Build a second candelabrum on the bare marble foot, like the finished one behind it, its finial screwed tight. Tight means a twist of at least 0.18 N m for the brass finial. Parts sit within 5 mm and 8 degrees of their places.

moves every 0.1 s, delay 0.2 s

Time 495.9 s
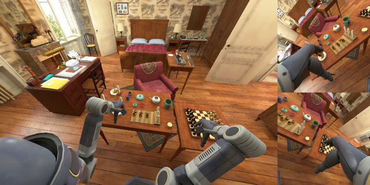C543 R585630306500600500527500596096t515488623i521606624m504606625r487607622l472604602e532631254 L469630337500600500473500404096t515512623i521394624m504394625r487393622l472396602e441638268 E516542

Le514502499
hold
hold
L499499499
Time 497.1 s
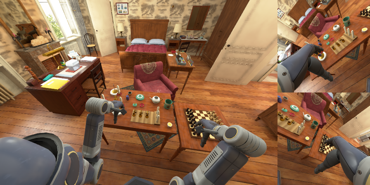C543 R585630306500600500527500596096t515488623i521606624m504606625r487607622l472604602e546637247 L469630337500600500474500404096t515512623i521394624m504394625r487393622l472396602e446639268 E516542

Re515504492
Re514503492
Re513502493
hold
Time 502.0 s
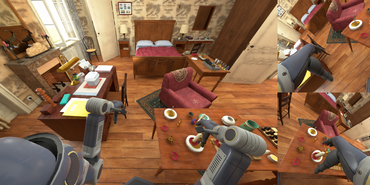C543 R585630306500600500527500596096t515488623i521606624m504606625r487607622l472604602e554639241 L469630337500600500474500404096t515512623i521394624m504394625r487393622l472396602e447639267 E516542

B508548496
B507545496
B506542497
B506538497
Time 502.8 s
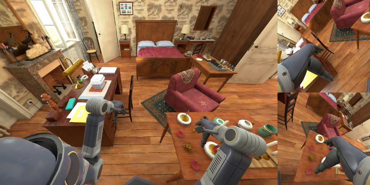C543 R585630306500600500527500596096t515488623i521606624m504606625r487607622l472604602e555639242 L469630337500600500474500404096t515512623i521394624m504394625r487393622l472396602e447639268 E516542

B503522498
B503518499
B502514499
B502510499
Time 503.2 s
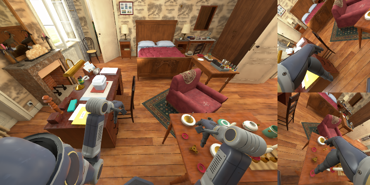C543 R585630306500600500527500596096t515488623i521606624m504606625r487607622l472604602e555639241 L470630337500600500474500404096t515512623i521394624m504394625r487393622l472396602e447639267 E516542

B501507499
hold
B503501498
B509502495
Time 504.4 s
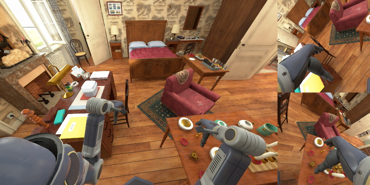C543 R585630306500600500527500596096t515488623i521606624m504606625r487607622l472604602e555639242 L470630338500600500474500404096t515512623i521394624m504394625r487393622l472396602e447639268 E516542

B556509466
B557509466
B556509466
B555509467
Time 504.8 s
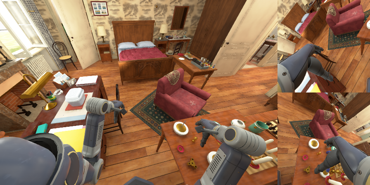C543 R585630306500600500527500596096t515488623i521606624m504606625r487607622l472604602e554639242 L469630338500600500474500404096t515512623i521394624m504394625r487393622l472396602e447639268 E516542

B552509468
B549509470
B545508472
B540507476
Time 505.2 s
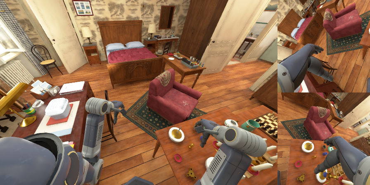C543 R585630305500600500527500596096t515488623i521606624m504606625r487607622l472604602e554639241 L469630337500600500474500404096t515512623i521394624m504394625r487393622l472396602e447639267 E516542

B534506479
B528505483
B521504487
B513502492
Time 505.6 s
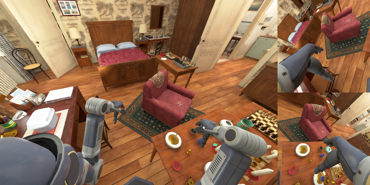C543 R585630305500600499527500596096t515488623i521606624m504606625r487607622l472604602e554639240 L469630337500600499474499404096t515512623i521394624m504394625r487393622l472396602e446639266 E516542

B505501496
hold
hold
hold
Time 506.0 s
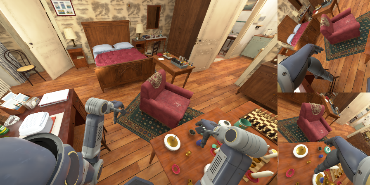C543 R585630305500600500527500596096t515488623i521606624m504606625r487607622l472604602e554639240 L469630337500600500474500404096t515512623i521394624m504394625r487393622l472396602e446639267 E516542

hold
hold
hold
hold
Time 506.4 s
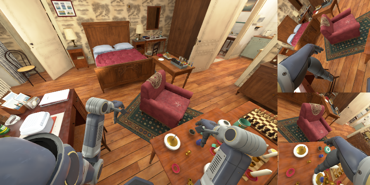C543 R585630306500600500527500596096t515488623i521606624m504606625r487607622l472604602e554639242 L469630338500600500474500404096t515512623i521394624m504394625r487393622l472396602e447639268 E516542

hold
hold
E488503
E463509
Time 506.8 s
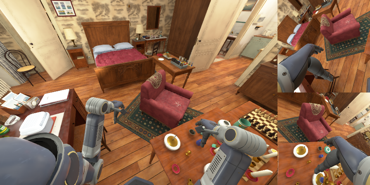C543 R585630306500600500527500596096t515488623i521606624m504606625r487607622l472604602e554639242 L469630337500600500474500404096t515512623i521394624m504394625r487393622l472396602e447639268 E516542

E430518
E399526
E375532
E363535
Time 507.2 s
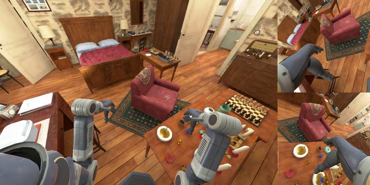C546 R563629325500600500502500600096t515488623i521606624m504606625r487607622l472604602e549637255 L443629327500600500498500400096t515512623i521394624m504394625r487393622l472396602e438637253 E501546

E363535
E377531
E403525
E438516
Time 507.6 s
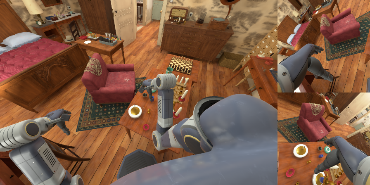C555 R499626344500600500446500584096t515488623i521606624m504606625r487607622l472604602e527634278 L399626279500600500554500416096t515512623i521394624m504394625r487393622l472396602e435634216 E467554

hold
hold
hold
hold
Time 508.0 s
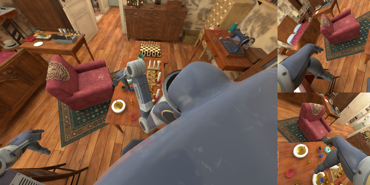C558 R475625342500600500430500571096t515488623i521606624m504606625r487607622l472604602e516633283 L390625257500600500571500429096t515512623i521394624m504394625r487393622l472396602e440633203 E455557

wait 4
Ri501500500r500487501l500497502
Ri502500500m501500500r500460494l502476507
Ri502500500m502500500r502440468l506444494
Rm502500500r503451451l507440465
Rr503477455l504464454
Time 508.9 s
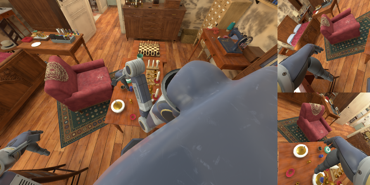C558 R475625342500600500429500571096t515488623i523605624m505606625r487576619l473587609e516633283 L390625257500600500571500429096t515512623i521394624m504394625r487393622l472396602e440633202 E455557

Rl501492468
Rl500501486
Rt500501501i500497501m500498500r500500497
R500505504500502500500t500510501i500487501m500490500l501500497
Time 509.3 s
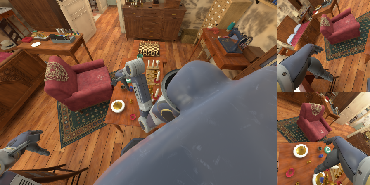C558 R475625342500600500429500571096t515488623i523606624m506606625r490540568l478538564e516633283 L390625257500600500571500429096t515512623i521394624m504394625r487393622l472396602e440633202 E455557

R500512509500505500500t500512501i500486501m500488500
R498519514500508500500t500515501i501489500m500488500
R496524519500510500500t500513500i501490500m500488500
R493529524500512500500t500513500i500489500m500488500
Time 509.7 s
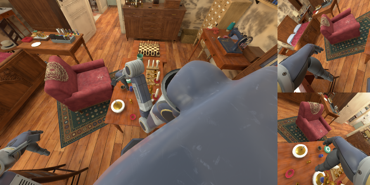C558 R475628345500600500433500574080t515498624i523592626m506596625r490540566l479539560e518634282 L390625257500600500571500429096t515512623i521394624m504394625r487393622l472396602e440633202 E455557

R491532528501514501500t500506500i500496500m500490500
R490534530501515501500t500504500i500496500m500495500
R492536531501516500500t500503500m500499500
R494536531501516500500t500499500i500499500m500499500
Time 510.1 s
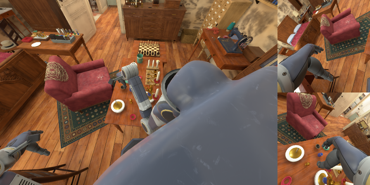C558 R471642356500600499449501586056t515511624i524583626m506582625r490540566l479539560e519634281 L390625257500600500571500429096t515512623i521394624m504394625r487393622l472396602e440633202 E455557

R497536532501515500500t500504500i500498500m500497500
R501537532501516500500t500501500i500500499m500499500
R504537531501516501500
R508537529501516501500t500499500
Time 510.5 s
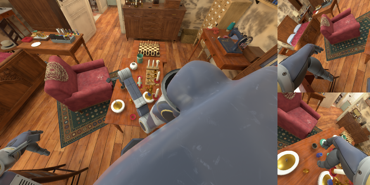C558 R468658370501600499470501595051t515514624i524580626m506580625r490540566l479539560e515633284 L390625257500600500571500429096t515512623i521394624m504394625r487393622l472396602e440633202 E455557

R512537529501516500500
R516537527501516500500i500500501
R518536524501515500500
R518533520501514500500
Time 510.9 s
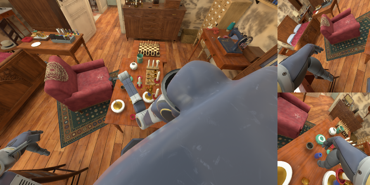C558 R472675384500600499494501600052t515514624i524581625m506580625r490540566l479539560e510631289 L390625257500600500571500429096t515512623i521394624m504394625r487393622l472396602e440633202 E455557

R517529515500512500500
R514525510500510500500
R510521506501508500500
R506516503501506500500
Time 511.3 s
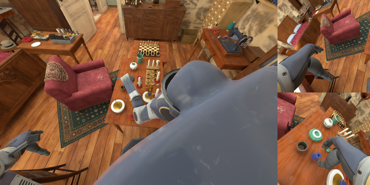C558 R479690392500600499514501599052t515513624i524581626m506580625r490540566l479539560e507629294 L390625256500600500571500429096t515512623i521394624m504394625r487393622l472396602e440633202 E455557

R503512500
R501506499
hold
hold
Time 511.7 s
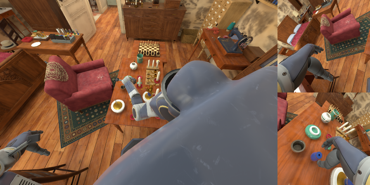C558 R481697393500600500521500598052t515513624i524581626m506580625r490540566l479539560e506628296 L391625256500600500571500429096t515512623i521394624m504394625r487393622l472396602e440633202 E455557

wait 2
R500506498
R500512497500501501500
R501515497
R501515499501500500500
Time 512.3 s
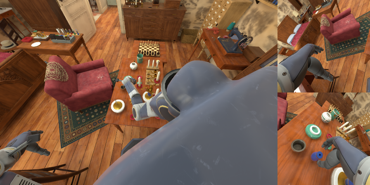C558 R481699392500600500521500598052t515513624i524581626m506580625r490540566l479539560e506628296 L390625257500600500571500429096t515512623i521394624m504394625r487393622l472396602e440633202 E455557

R501513499
R500510499t500504500i500495500m500496500
R501508499t500505500m500495500
R501505499i500495500m500495500
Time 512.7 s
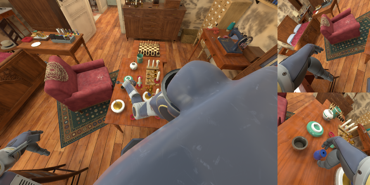C558 R481706392500600500521500598052t515514624i524580626m506580625r490540566l479539560e506627298 L390625256500600500571500429096t515512623i521394624m504394625r487393622l472396602e440633202 E455557

Rt500503500m500498500
Rt500509499i499495499m500496499r500501498l500501498
Rt500502500i500497500m500498500r500500499l500501500
Rt500507499i500494499m500495499r500500499l500500499
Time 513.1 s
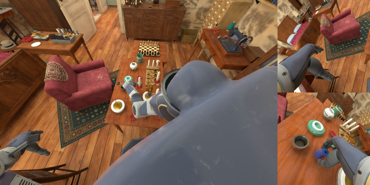C558 R481708392500600500521500598041t515519624i524575626m506575625r490540566l479539560e506627299 L390625256500600500571500429096t515512623i521394624m504394625r487393622l472396602e440633202 E455557

Rt501513497i499491498m500493498r500500497l500500497
Rt500509498i499494499m500495499l501500497
Rt501508498r500500497
Rt501510498i499494499m500495499r500500497l501501498
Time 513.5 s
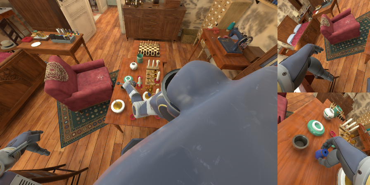C558 R481708392500600500521500598032t515524624i524571625m506571624r490540563l479539557e506627299 L390625256500600500571500429096t515512623i521394624m504394625r487393622l472396602e440633202 E455557

Rl500500498
Rt501513497i499491498m500493498r500500497l500500498
Rr500500497l500500498
hold
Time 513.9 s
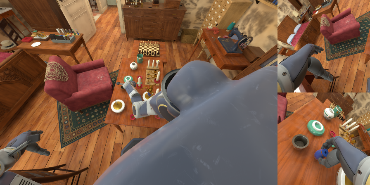C558 R481708392500600500521500598031t515524624i523570625m506570625r491540560l479540554e506627299 L390625256500600500571500429096t515512623i521394624m504394625r487393622l472396602e440633202 E455557

R501494499
R500487499t501514497r499501499l500501499
R495480498500497500500
R491475495500493500500
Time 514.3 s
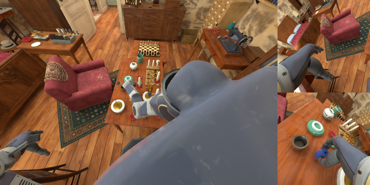C558 R481705392500600500521500598031t515524624i523570625m506570625r490540558l479540552e506628297 L390625256500600500571500429096t515512623i521394624m504394625r487393622l472396602e440633202 E455557

R483471491500490500500t501516496i499491498m500493498r500501499l500501499
R477468488500488500500t502518496i499490498m500492498
R473467483500487500500t502520495i499489498m500491498r500501499
R471467479499487500500m500491497r500502499
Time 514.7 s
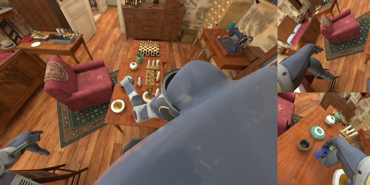C558 R474693389500600501507499600031t515524624i524569625m506570625r490541557l478542551e507629292 L391625256500600500571500429096t515512623i521394624m504394625r487393622l472396602e440633202 E455557

R471467475499486500500e499502488
R473468472500486500500
R476470469500486500500
R478470467500486500500
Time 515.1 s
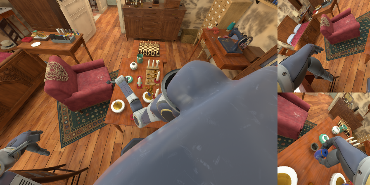C558 R461679378500600500486500599030t515524624i524569626m506569625r490543556l478542551e509631286 L391625256500600500571500429096t515512623i521394624m504394625r487393622l472396602e440633202 E455557

R481471464500486500500
R484473461499486500500
R489477460499487500500
R493482461500488500500
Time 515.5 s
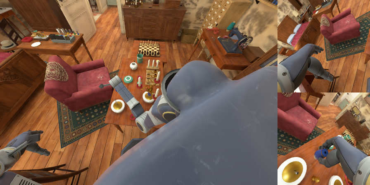C558 R452667363500600500465500594030t515524624i524569626m506569625r490543556l478542551e513633281 L391625257500600500571500429096t515512623i521394624m504394625r487393622l472396602e440633202 E455557

R497488465500490500500
R500494471499492501500
R502502479499493500500
R502509487500495500500
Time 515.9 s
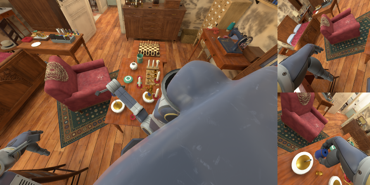C558 R450661347500600500450500587030t515524624i524569626m506569625r490543556l478542551e521634278 L390625257500600500571500429096t515512623i521394624m504394625r487393622l472396602e440633202 E455557

R501510494500497500500
R501509498
R501504499
R501501499
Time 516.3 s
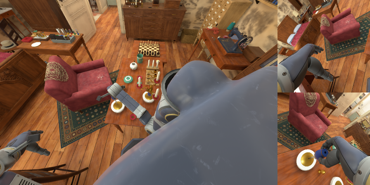C558 R450665344501600500446500584030t515524624i524569626m506569625r490543556l478542551e525635276 L390625257500600500571500429096t515512623i521394624m504394625r487393622l472396602e440633202 E455557

hold
hold
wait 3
R501501500
R501503501
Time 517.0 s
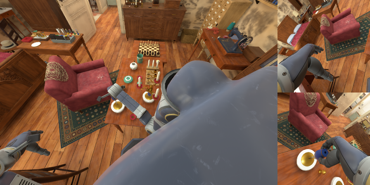C558 R450666344500600500446500584030t515524624i524569626m506569625r490543556l478542551e525635276 L390625257500600500571500429096t515512623i521394624m504394625r487393622l472396602e440633202 E455557

R501504500
R501505500
R501505499
R501504499
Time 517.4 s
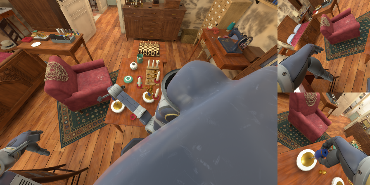C558 R450668344500600500446500584030t515524624i524569626m506569625r490543556l478542551e525635276 L390625257500600500571500429096t515512623i521394624m504394625r487393622l472396602e440633202 E455557

hold
hold
hold
hold
hold
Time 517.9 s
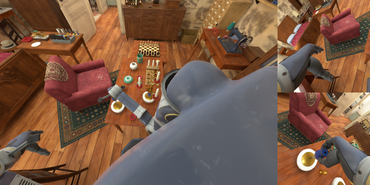C558 R450669344500600500446500584030t515524624i524569626m506569625r490543556l478542551e526635276 L390625257500600500571500429096t515512623i521394624m504394625r487393622l472396602e440633202 E455557

R501506500t503520495i498489497
R501515500
R501523499
R501527499
R501527499
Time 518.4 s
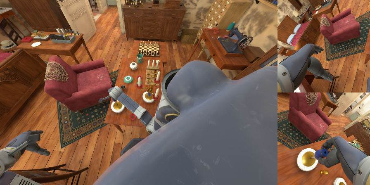C558 R450676344501600500446500584030t516524624i524569626m506569625r490543556l478542551e527635276 L390625257500600500571500429096t515512623i521394624m504394625r487393622l472396602e440633202 E455557

R501526499
R501523499
R501520499
R500516499
